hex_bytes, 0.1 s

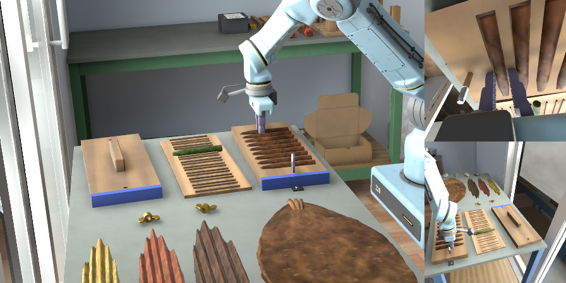R 95 589 1726, 0 100 0, 15 0 -99, 18. Camera 627, -2 34 94, 100 5 0

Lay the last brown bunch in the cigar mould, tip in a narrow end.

7DC80778D80080078E7C4
